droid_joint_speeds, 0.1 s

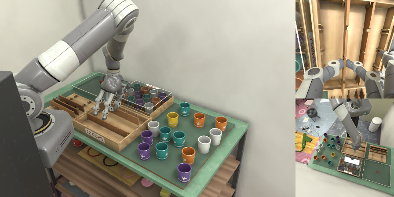R joints 54 56 52 110 -70 60 -143, 526 -95 102, -10 7 -99, -90 42 12, 0, tips 0 -12 175, 30 95 176, 0 10 177, -30 95 176. Torso joints 847. Base. Camera -530 -535 835, 83 21 -52, 22 -98 -5

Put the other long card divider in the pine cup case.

[-0.04, 0.05, -0.05, -0.02, -0.03, -0.04, 0.04, 1.00, 0.000, 0.000, 0.000, 0.000, 0.000, 0.000, 0.000, 0.000, 0.000, 0.000, 0.000, 0.000, 0.000, 0.000, 0.000, 0.00]
